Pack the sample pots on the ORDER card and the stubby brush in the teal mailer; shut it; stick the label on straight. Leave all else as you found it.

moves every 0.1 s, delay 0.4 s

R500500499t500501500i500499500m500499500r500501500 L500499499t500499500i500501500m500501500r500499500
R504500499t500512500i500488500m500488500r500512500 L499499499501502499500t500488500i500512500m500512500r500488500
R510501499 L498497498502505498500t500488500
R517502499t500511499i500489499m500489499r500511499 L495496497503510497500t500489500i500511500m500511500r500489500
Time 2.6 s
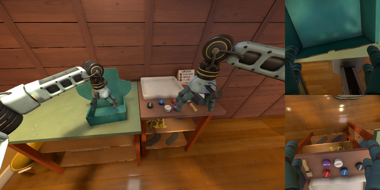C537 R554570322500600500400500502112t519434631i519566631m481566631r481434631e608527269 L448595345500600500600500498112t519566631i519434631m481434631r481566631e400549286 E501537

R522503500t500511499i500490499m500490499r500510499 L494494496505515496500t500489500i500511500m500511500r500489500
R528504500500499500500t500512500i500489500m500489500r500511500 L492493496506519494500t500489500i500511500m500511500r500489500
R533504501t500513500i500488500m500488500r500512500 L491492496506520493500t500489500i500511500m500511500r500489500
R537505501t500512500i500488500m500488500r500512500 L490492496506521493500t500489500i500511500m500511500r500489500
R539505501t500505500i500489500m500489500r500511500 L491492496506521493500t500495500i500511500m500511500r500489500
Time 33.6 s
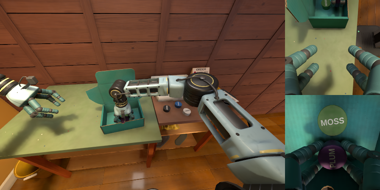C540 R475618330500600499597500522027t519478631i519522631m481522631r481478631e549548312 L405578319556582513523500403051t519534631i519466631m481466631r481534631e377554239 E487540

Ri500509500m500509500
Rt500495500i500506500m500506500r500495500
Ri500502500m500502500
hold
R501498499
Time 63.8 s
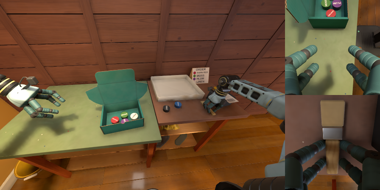C540 R616623358500600500599500515021t519482631i519519632m481519631r481481631e614555282 L405578319556582513523500403051t519534631i519466631m481466631r481534631e376554239 E487540

Rm500485494
hold
hold
R500489499
R499478499
R493464498500498500500
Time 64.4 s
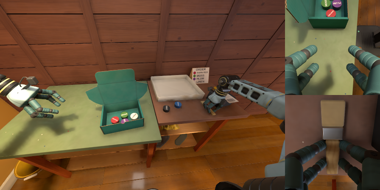C540 R616623358500600500599500515019t519483631i519518631m481517631r481482631e614555282 L405578319556582513523500403051t519534631i519466631m481466631r481534631e376554239 E487540

R484456496500495500500
R467462494500489500500
R452474492500483500500
R441485491500480500500
R437489491500478500500
R435491490499478500500e492493511
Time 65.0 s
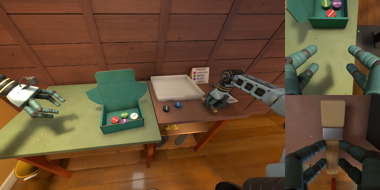C540 R614613358500600500598500517019t519483631i519518631m481517631r481482631e615553281 L405578319556582513523500403051t519534631i519466631m481466631r481534631e376554239 E487540

R435492490499478501500e490491514
R435493490499478501500
R435493490500478501500
R434493490500478501500
R435492490500478501500
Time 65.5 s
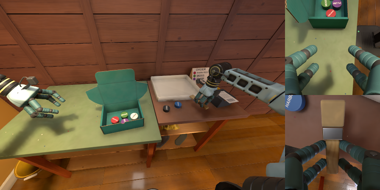C540 R590605354501600501590499544019t519483631i519518631m481517631r481482631e615551281 L405578319556582513523500403051t519534631i519466631m481466631r481534631e376554239 E487540

R435492489499478501500
R435493489499478501500e472490526
R435493490500478501500e469489526
R436493490500478501500
R436492490500478501500
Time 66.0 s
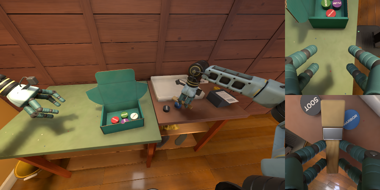C540 R562602351501600501570499571019t519483631i519518631m481517631r481482631e609548289 L405578319556582513523500403051t519534631i519466631m481466631r481534631e377554239 E487540

R436492490500478501500
R436493490500478501500
R437495490500478501500
R437496490500478501500e450494518
R436497490500478501500
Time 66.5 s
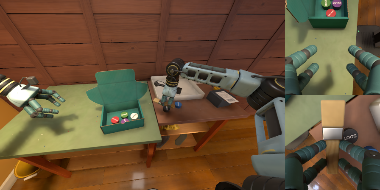C540 R531598346500600500540500592019t519483631i519518631m481517631r481482631e592543303 L405578319556582513523500403051t519534631i519466631m481466631r481534631e377554239 E487540

R436497490501478501500
R437499490501478501500
R439500491501479501500
R445501492500481501500
R460506494500486501500
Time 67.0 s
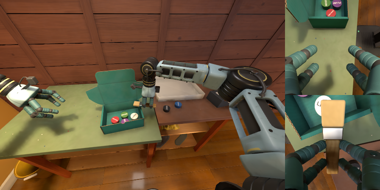C540 R506596343500600499510501599019t519483631i519518631m481517631r481482631e575541309 L405578319556582513523500403051t519534631i519466631m481466631r481534631e377554239 E487540

R476511496501492501500
R491510498501496501500
R498506499
hold
hold
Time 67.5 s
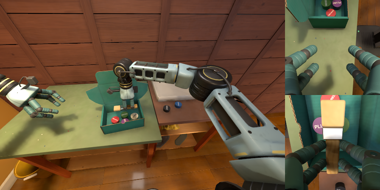C540 R480597339500600499481501598019t519483631i519518631m481517631r481482631e552542311 L405578319556582513523500403051t519534631i519466631m481466631r481534631e377554239 E487540

hold
hold
hold
R503499499
R504499499
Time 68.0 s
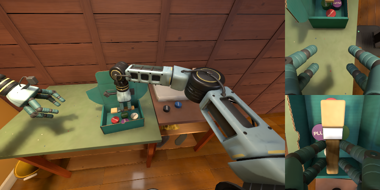C540 R477600339500600500477500597019t519483631i519518631m481517631r481482631e550543311 L405578319556582513523500403051t519534631i519466631m481466631r481534631e377554239 E487540

hold
Rt500509497m500484493
hold
hold
R501507500
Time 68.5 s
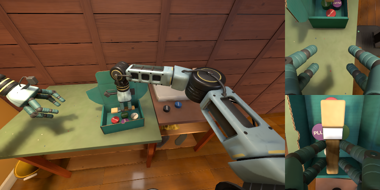C540 R478600339500600500477500597019t519483631i519518631m481517631r481482631e550543312 L405578319556582513523500403051t519534631i519466631m481466631r481534631e377554239 E487540

R501515500
R501525500
R501531499
R501531499
R501526499t500507498i500487496m500488496r500512496
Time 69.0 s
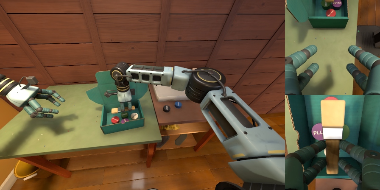C540 R478601339500600500477500597019t519483631i519518631m481517631r481482631e550544312 L405578319556582513523500403051t519534631i519466631m481466631r481534631e377554239 E487540

R501519499t500502500i500496499m500496499r500504499
R501514499t500499500i500501500m500501500r500499500
R501508499t500497500i500503500m500503500r500497500
Rt500495500i500505500m500505500r500495500
Rt500489500i500510500m500511500r500489500
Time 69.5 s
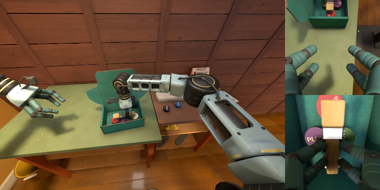C540 R478614339500600500477500597020t519482631i519518631m481518631r481482631e550550312 L405578319556582513523500403051t519534631i519466631m481466631r481534631e377554239 E487540

Rt500492500i500508500m500509500r500492500
hold
Rm500502500
hold
R501498499 L502499500t500494500i500506500m500506500r500494500
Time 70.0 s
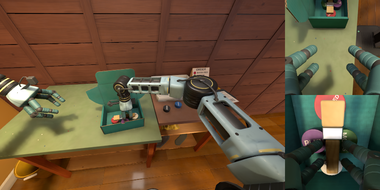C540 R478616339500600500477500597039t519472631i519527631m481527631r481473631e550551312 L405578319556582513523500403051t519534631i519466631m481466631r481534631e377554239 E487540

R501491499 L503498503t500488500i500512500m500512500r500488500
R501480499 L505496506t500488500i500512500m500512500r500488500
R502465499 L507495509t500498499i500503499m500502499r500498499
R503454500t500505500i500495500m500495500r500505500 L508494510t500491497i500514496m500514496r500486496
R510448503499500503500 L510493514t500496500i500504500m500504500r500495500
R519449507498500506500t500505500i500494500m500495500r500505500e522480498 L512491518t500491498i500514496m500514496r500486496
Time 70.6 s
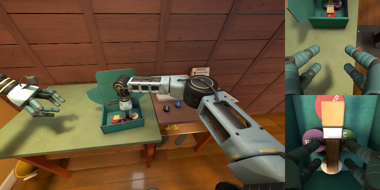C540 R478613339500600500477500597041t519471631i519529631m481529631r481471631e550550312 L406577320556582513523500403032t519524631i519475631m481475631r481525631e377554240 E487540

R533455513497500512500t500505500i500494500m500495500r500505500e541485498 L514490521t500500501i500498501m500498501r500501501
R544463518496500516500t500505500i500495500m500495500r500505500e553495497 L516490523t500493498i500512496m500513496r500488496
R551468521496500518500t500501500m500498500r500502500 L516491523t500503501i500494502m500495502r500505502
R553471521495500519500t500505499i500492498m500492498r500508498 L515491523t500503501i500494502
R552471521495500519500t500503499i500496499m500496499r500504499 L514491522
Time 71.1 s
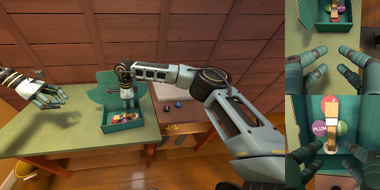C540 R483593341493600499477500597029t519478631i519523631m481523631r481477631e558541312 L410574327556582512522499403013t519516629i519487629m481486629r481514629e381553248 E487540

R552471521495500519500t500507498i500491497m500491497r500509497 L514492522501500501500t500502501
R551472522495500518500t500498501i500503501m500502501r500498501 L513496519
R548474523496500518500 L511500516
R536480524497500516500 L509502513
R521489526497500512500 L508504512
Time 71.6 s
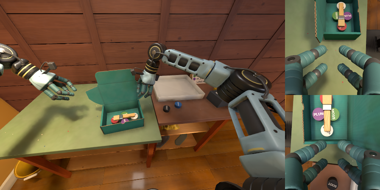C540 R502581350467594493477500597017t519483630i519516630m481517630r481483630e578543309 L415571337556582512522499403020t519518631i519482631m481482631r481518630e385551256 E487540

R503498525498500508500 L506505510
R490505523 L505506508
R484508519 L504506506
R485507514 L504506504
R490505507 L503504502
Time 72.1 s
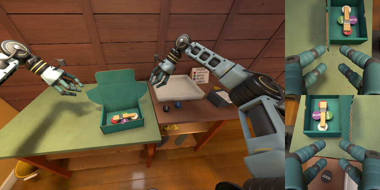C540 R517571361446583487477500597022t519481631i519519631m481519631r481481631e588547305 L419572344556582513522500402022t519519631i519481631m481482631r481519631e391550263 E487540

hold
hold
hold
hold
hold
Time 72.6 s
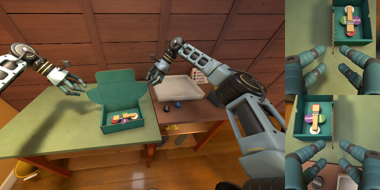C540 R512574368444582487477500597022t519481631i519519631m481519631r481481631e579547309 L421574347556582513522500403022t519519631i519481631m481482631r481519631e393550265 E487540

hold
R499499498
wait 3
R495507498 L506507500
R490515496 L511514501
R486522495 L515522502
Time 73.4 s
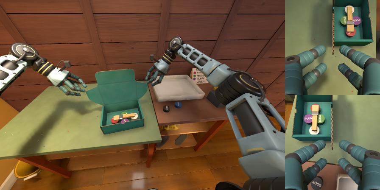C540 R512574368444582487477500597022t519481631i519519631m481519631r481481631e578547309 L421574347556582513522500403022t519519631i519481631m481482631r481519631e393550266 E487540

R484524495t500506500i500495500m500495500r500505500 L517524502t500495500i500505500m500504500r500496500
R485523495e496507501 L517523502
R487519495t500506500i500495500m500495500r500505500 L514519501t500495500i500505500m500504500
R492511497t500506500i500495500m500495500r500505500 L509512500t500495500i500505500m500504500r500496500
R496505498t500506500i500495500m500495500r500505500 Lt500495500i500505500m500504500r500496500
Rt500506500i500495500m500495500r500505500 L502501499t500495500i500505500m500504500r500496500
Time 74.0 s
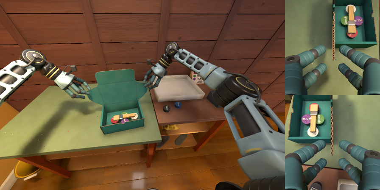C540 R508581367444582487477500597020t519482631i519518631m481518631r481482631e578550309 L425581348556582513522500403020t519518631i519482631m481482631r481518631e393553266 E487540

Rt500506500i500495500m500495500r500505500 Lt500495500i500505500m500504500r500496500
Rt500502500i500495500m500495500r500505500 Lt500495500i500505500m500504500r500496500
R501500498500501500500t500502499i500498499m500499500r500501500 L500500499500499500500t500499500i500501500m500504500r500496500
R501500497500504500500t500511494i500484492m500485493r500514493 L501500497500496500500i500500499m500504500r500496500e496497496
R501500495500508500500t500521488i500471482m500472483r500527483 L502500495500492500500t500501499i500500499m500499500r500498500
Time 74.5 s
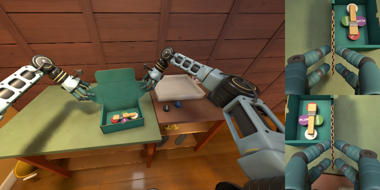C540 R504585366444582487477500597002t519492632i519510631m481510631r481490631e577551310 L429585348556582513522500403004t519510631i519490631m481488631r481512631e393555266 E487540

R501499492501513500500t500526483i500464473m500465473r500534474 L503500492501487500500t500489495i500516493m500513493r500488494
R502499489501517501500i500465474r500532476 L503500489501483500500t500480489i500529483m500527483r500475484
R501499487501520501500m500466474 L505499488502479500500t500474484i500536474m500536474r500467475
R501499486501522501500t500524484 L505499487502478500500r500468476
R500499486501523501500 L506499487501477499500t500476485m500534475
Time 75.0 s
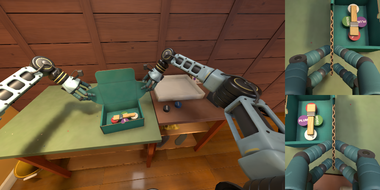C540 R504586365444582490483500599000t519495631i519508631m481507631r481494630e581551308 L429586348555582516528500404001t519508631i519491631m481491631r481508631e390556263 E487540

R499499486501523501500 L507499488501477499500r500469477
R498500486501523502500 L508500489501477499500
R497500487501523502500 L509500490502477499500
R496500487501524502500 L509500490502477499500
R495500488501524502500 L510500491501477499500
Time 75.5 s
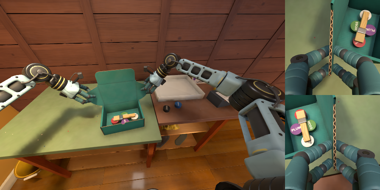C540 R504586361443582508511498599000t519495630i519507631m481507631r481495630e591550304 L431586344547582533554502416000t519506630i519494630m481493630r481505629e384556254 E487540

R495500488500523502500 L510500492501477498500
R494500489500523502500 L511500492502477498500
R494500489501523502500 L511500493502477498500
R493500489501524502500 L511500494502477499500
R492500490501524503500 L512500495502476499500
